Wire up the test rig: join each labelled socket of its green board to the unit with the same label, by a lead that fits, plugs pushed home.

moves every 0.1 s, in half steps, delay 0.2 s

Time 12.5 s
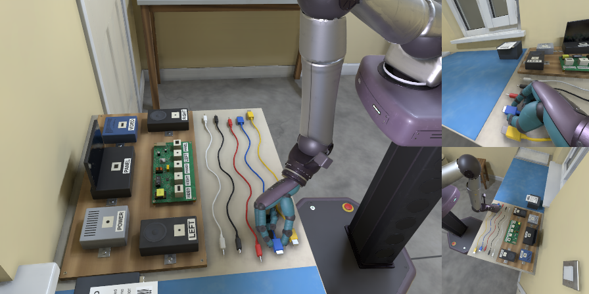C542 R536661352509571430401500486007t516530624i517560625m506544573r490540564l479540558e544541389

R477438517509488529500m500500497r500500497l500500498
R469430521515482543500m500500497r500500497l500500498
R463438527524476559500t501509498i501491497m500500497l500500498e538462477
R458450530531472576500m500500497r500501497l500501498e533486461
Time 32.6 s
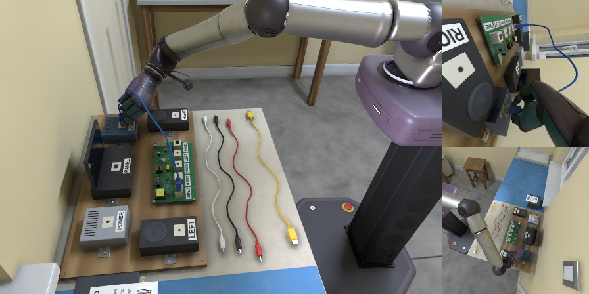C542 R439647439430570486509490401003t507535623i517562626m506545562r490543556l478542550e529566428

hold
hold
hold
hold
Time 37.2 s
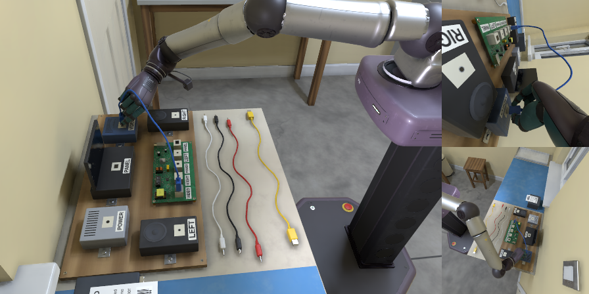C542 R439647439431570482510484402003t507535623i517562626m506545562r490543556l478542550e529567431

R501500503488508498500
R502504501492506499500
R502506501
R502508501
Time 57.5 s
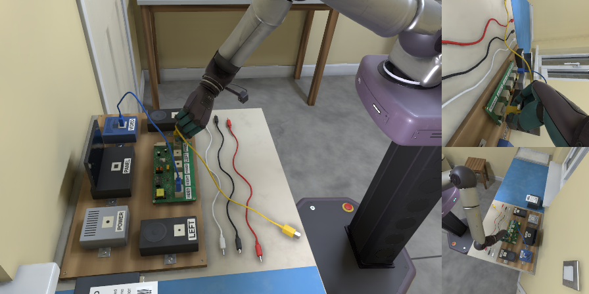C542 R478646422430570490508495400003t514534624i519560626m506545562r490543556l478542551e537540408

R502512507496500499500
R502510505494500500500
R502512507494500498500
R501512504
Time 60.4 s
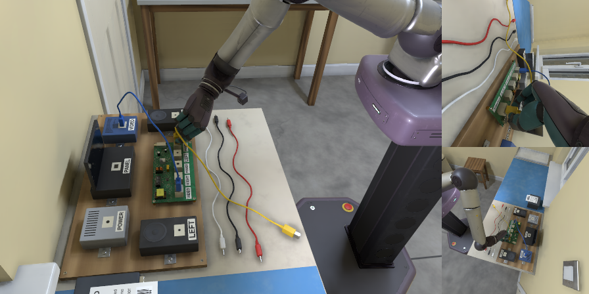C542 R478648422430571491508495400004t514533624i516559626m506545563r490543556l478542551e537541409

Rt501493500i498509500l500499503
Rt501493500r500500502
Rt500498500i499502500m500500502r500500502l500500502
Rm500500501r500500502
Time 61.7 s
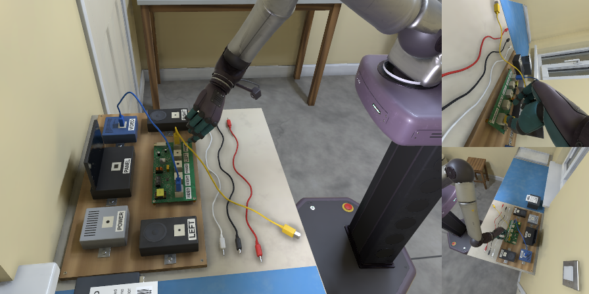C542 R489644420439579491502491400015t515526624i515568625m506543574r490541566l478539559e541533406

R585500407481526426500
R581512401479526425500
R580522398479526425500e515504463
R578524398479526425500e505516466
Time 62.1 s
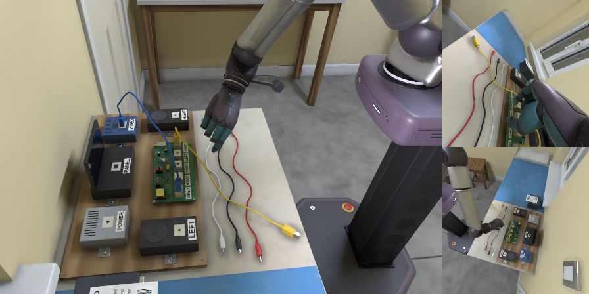C542 R505641406471595488484483403015t515526624i515568625m506543574r490540566l479539560e549524399

R580528398479526425500e500524468
R579528400479526425500e494530475
R579530400479526425500e487536476
R575528405480526430500e484540480
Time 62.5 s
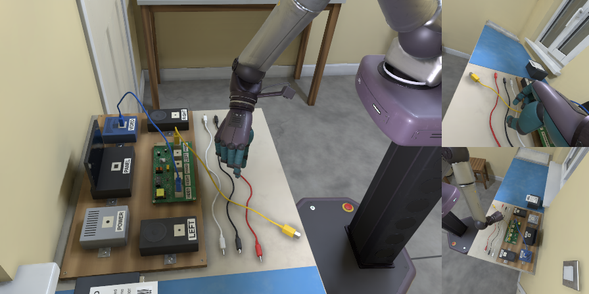C542 R519645389511597478462483409015t515526624i515568625m506543574r490540566l479539560e551525394

R568526414482524437500
R555522432486518449500
R540514452489512464500
R524508472493508478500
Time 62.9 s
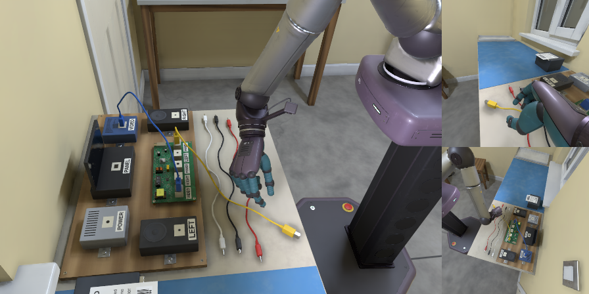C542 R533650372544582463444493417015t515526624i515568625m506543574r490540566l479539560e549532390

R515504486496506488500
hold
hold
hold
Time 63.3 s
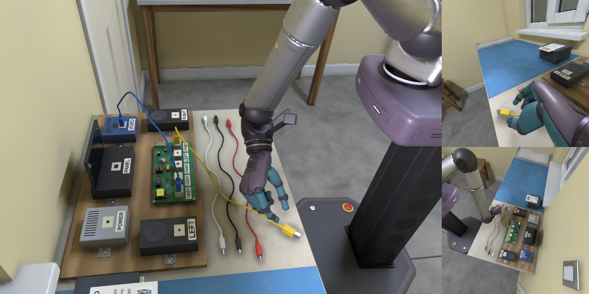C542 R539652365555571457438499421015t515526624i515568625m506543574r490540566l479539560e547535389

hold
R506506494500498500500t500503500i500497500
R513512488500496500500t501511498i501489498m500500498r500500498l500501498
R521526477500492500500t500504499i500495499m500501500r500500499l500500499
R523534476500492500500t500499500i500502500r500500501
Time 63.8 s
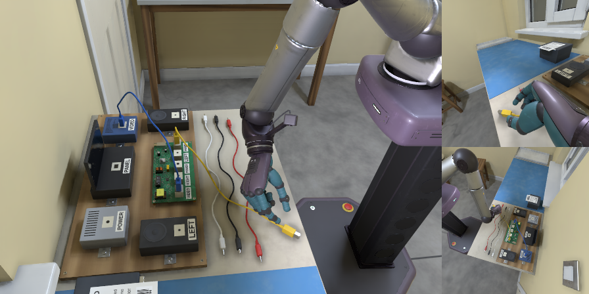C542 R540652364556571456438500421013t515527624i515566625m506543574r490540566l479539560e547536389

R522538480500492500500r500500501l500500501
R515534486m500500501
R508526494
R504518499
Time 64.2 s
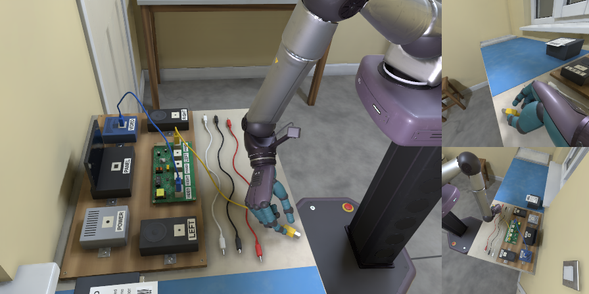C542 R543658360558571459442500419011t515529624i516565625m506544574r490540566l479539559e546540387

hold
hold
hold
R501500504t500508498i501492498m500500498r500500499l500500499
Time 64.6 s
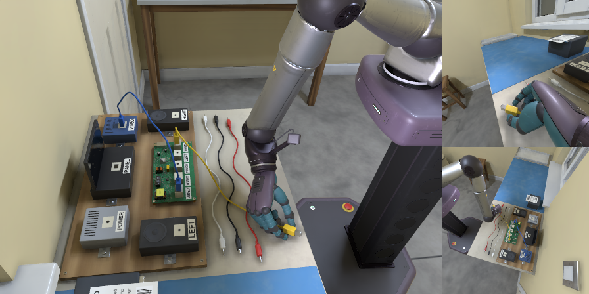C542 R544661360558571459442500418012t516528624i516566625m507544574r490540566l478539560e545543386

R502500507t501518495i502483495m500500497r500500497l501500497
Rt502526490i504475490m500500497
R502498505t502519493i503482493m500500497r500500497l501501497
Rt500510497i501490497m500500497r500500497l501500498
Rt500506499i500494498m500500497l500500498
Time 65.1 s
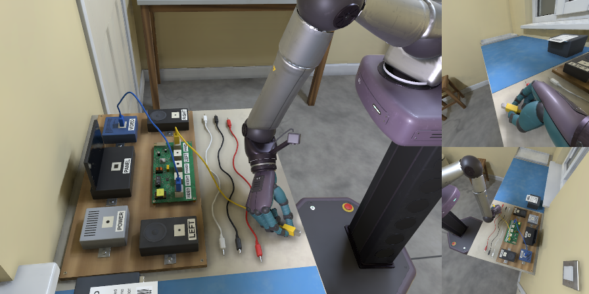C542 R544661360558571459442500418001t516536622i517559624m507544571r490540563l479539557e545543386

Rt500507498i500493498m500500497r500500497l500500498
Rt501508498i501492498m500500497l500500498
R501498503503500499500m500500497r500501497l500501498
R500494500511500493500
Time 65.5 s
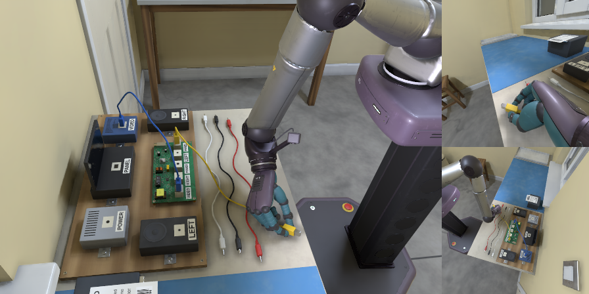C542 R544661361558571459442500418002t516535623i516560624m507544568r490540560l479540554e545543386

R499492497524500485500t500509497i501491497m500500497r500501498l500501498
R498490495541500472500e546470452
R496492494555500464500e558476437
R494494494563500458500t501511497i502489497m500501499r499501499l500501499
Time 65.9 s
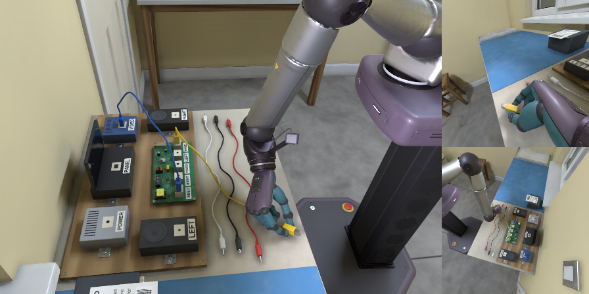C542 R544660361562571465442510419002t516535623i516559624m507544564r490541558l479541552e547542385

R494496494566500455500t501514496i502486495
R496498494568500456500t502516495i503484494
R496498494568500458500t502520493i503481492r500502499
R498500495557500463500t502522491i504478490
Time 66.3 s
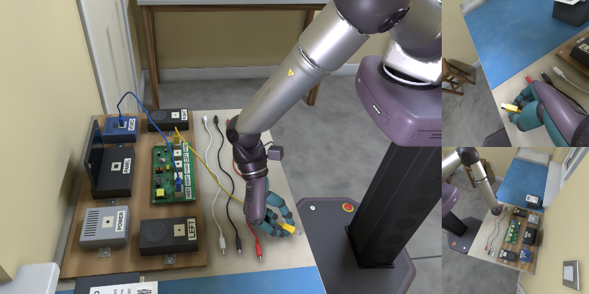C542 R543659360578561489450550429002t515535623i516559625m507545563r490542557l478542551e556539374

R499500497544500471500t502520493i504480492
R500500500527500484500t502517494i503483494
Rt502514495i500485494
Rt502510497i499489496m500500499
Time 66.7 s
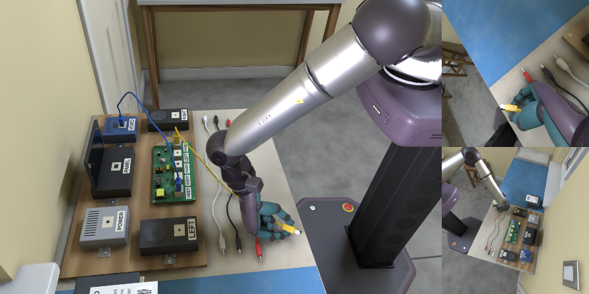C542 R543659360589545506464579450001t515536623i519559625m507545563r490543556l478542551e561546365

hold
hold
hold
Rt501508497i500492497m500500502r500499501l500500501
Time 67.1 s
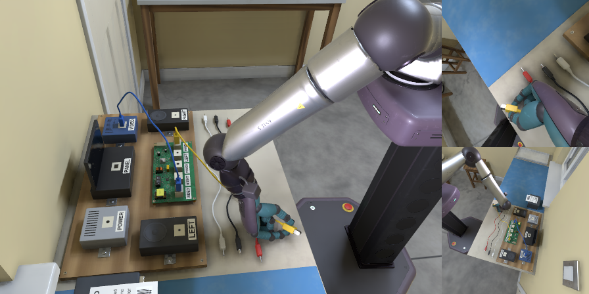C542 R543659360590543508465581453002t515535624i517559625m507545562r490543556l478542551e562548364

Rt501499499i500501499m500497504r500499502
Rt501490500i499509500m499499509r500496506l501498504
Rt500488501i499511501m499499510r500498506l501497507
Rt500489501i499512501
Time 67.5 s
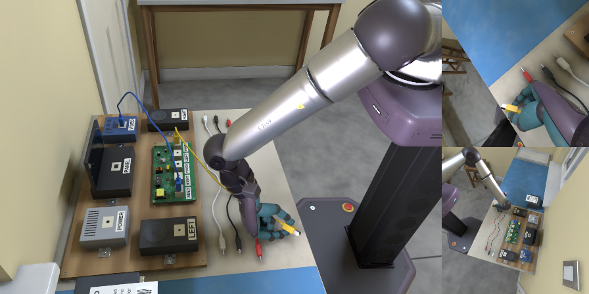C542 R543659360590543507465581452003t515534623i516560624m507543565r490542557l478542552e562548364

Rt499495500i498512501m500502505r500500502
Rt500499500i498512501m500502505r500500502l500500502
Ri498513502m500503505r500500502
R500504500501500498500i498514501m500502504r500500502
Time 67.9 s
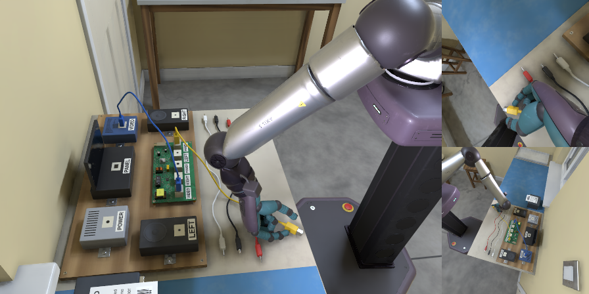C542 R543658360590544507465580452016t515523624i516564624m506542572r490540563l479539558e562547364

Ri498515501m500503504r500500502
Ri498515501
Ri498515501m499503503
Ri498516501m499504503
hold
R499506502498500499500i497516501
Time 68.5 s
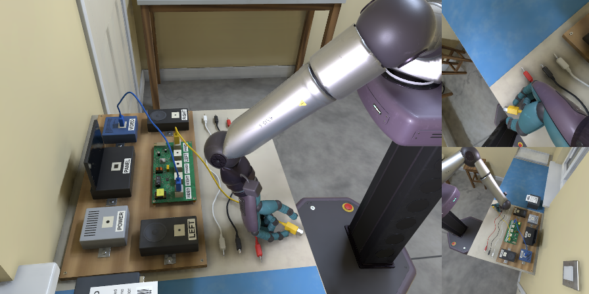C542 R543657360590544507465580452017t515523624i516567625m506543574r490540566l478539559e562547364

R499502502493500502500i497517501
R499494504485500507500
R497486508473500518500
R494478513461500527500i497516501m500501501
R489476519448500535500m500498498
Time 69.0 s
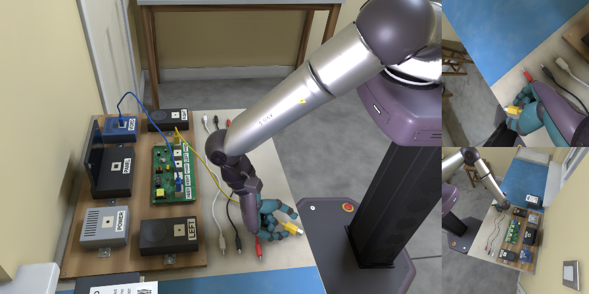C542 R543657360589545506463578449019t515523624i515569625m506545576r490540566l478539559e562546365

R485476524439500540500i499507500
R479480529434500545500i500496500
R479484531434500545500i502488499
R479488529439502542500i502487499e443500580
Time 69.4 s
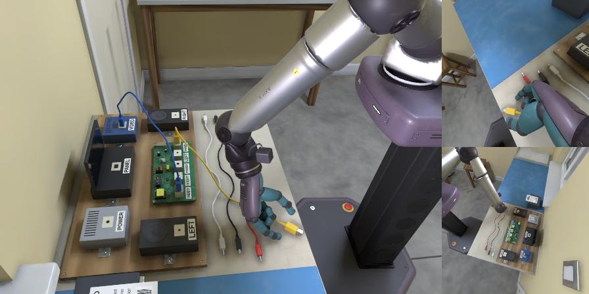C542 R541654362580560492452554431027t515523624i513585626m506544575r490540566l478539559e558537373

R483492524447502537500
R488494517460502529500
R492496512474500519500
R495496509486500510500
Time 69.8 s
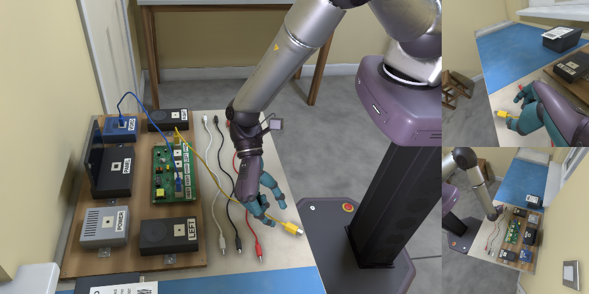C542 R537652365564570468443514419020t515523624i515572625m506544575r490540566l478539559e549535387

R501498504
hold
hold
hold
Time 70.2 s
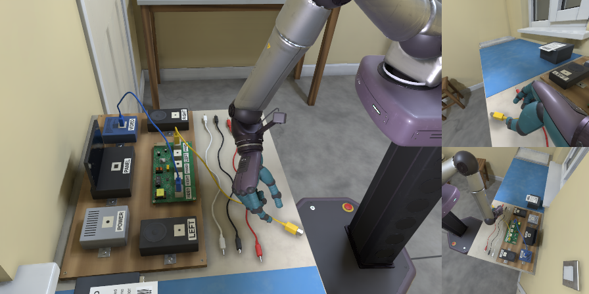C542 R535652366557571459442500418020t515523624i515571625m506544575r490540566l478539559e545537392

R509502499501500503500t500504500i500496500
R519506494502498505500
R534512486507498511500i500496500
R544518482510498514500t500502499
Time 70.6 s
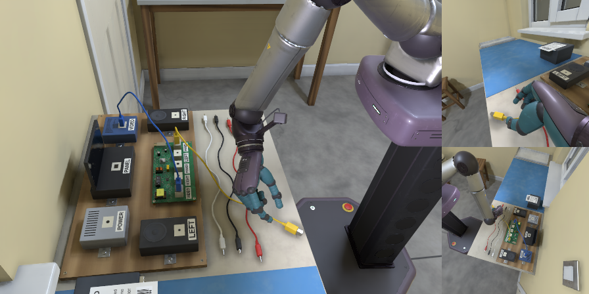C542 R536652366557571459442500418017t515525624i515570625m506544575r490540566l478539559e545537392

R549524481512498515500t501511497i501489497m500500498r500500498l501500499
R544528483510498514500t500504499i500496499m500500499r500501500l501500500
R531528490t501512497i501488497m500500497r500501498l500501498
R519526494502498505500t499494502i499505502m500500501r500500501l500500501
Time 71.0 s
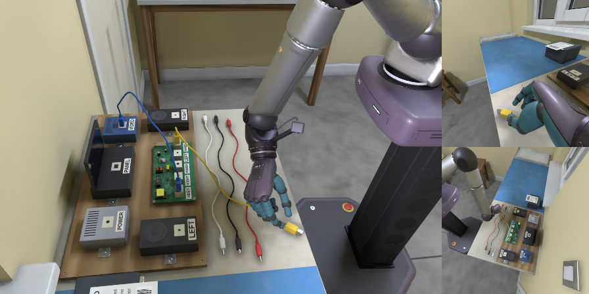C542 R542656363552577464443500418006t516532623i516562624m506543574r490540565l479539559e548535388

R509520499t500502500i500498500m501500500r500500499l500500499
R504516499t499492502i499507502m500500502r500500501l500500501
R502508501i499504501r500500501l500500501
Rt499495501i499504501
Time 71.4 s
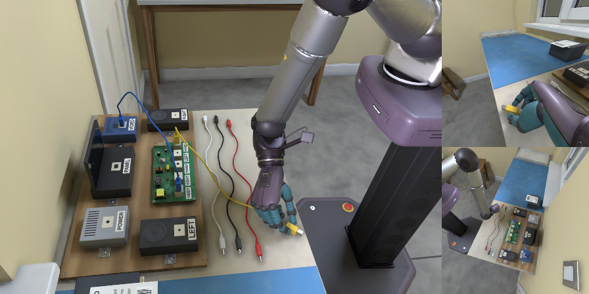C542 R545660362550580466444500417005t515532623i516562625m506543573r490540565l479539559e549537385

hold
Rt498497501i499503501
Ri499504501
Rt498496501
Ri499504500
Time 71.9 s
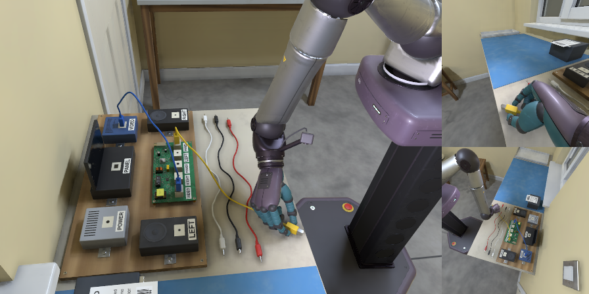C542 R545661362550579466444500417009t516529624i515564625m506543574r490540566l479539560e548538385

Ri499505500
R502498501t497495500
Rt497495501
hold
Rt498500500i500499500
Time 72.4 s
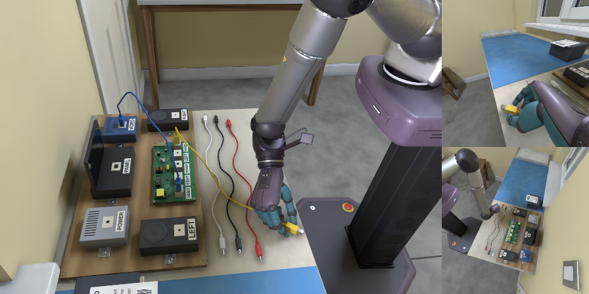C542 R545661362550580466444500417012t516529624i515567625m506544574r490540566l479539560e548538385

Rt500508498i501493498m500500499r500500499l500500499
Rt499501500i500498500m501500500r499500500l501500500
Rm500500501r499500500
Rt499498501m500500501r500500501
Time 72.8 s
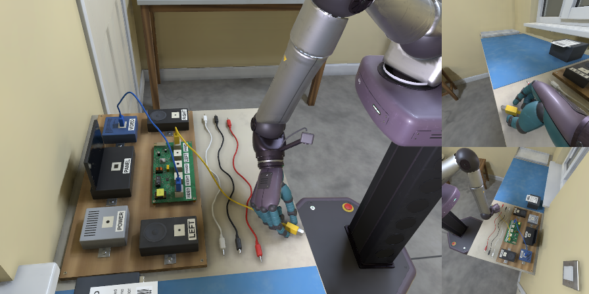C542 R545660362550580466444500417012t515528624i515566625m506543574r490540566l479539560e548538385

Rt500503500i500496500
Rt500504500i500495500
Rt500505500
Rt500505500i501495500
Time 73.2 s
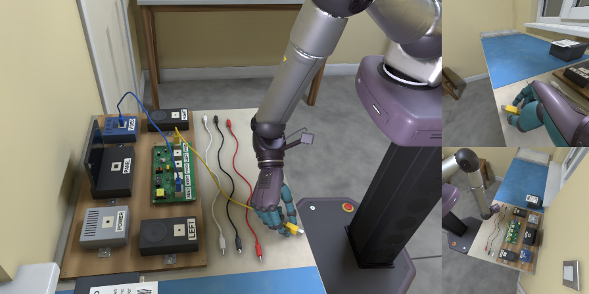C542 R545660362550580466444500417008t515531624i515564625m506543575r490540566l479539560e548538385

Rt499505500i500495500
Rt499501500i500498500
Rt500513496i502487496m500500498r500500498l500500499
Rt501524491i504477491m500500497r500500497l500500497
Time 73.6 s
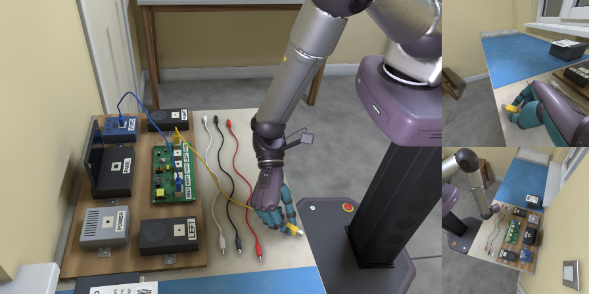C542 R545660362550580466444500417003t516534625i515561626m506543575r490540566l479539560e548538385

Rt502527489i505474489m500500497
Rt501518494i503483494m500500497r500500497l501500497
Rt501514495i503486495m500500497r500500497l501501497
Rm500500497
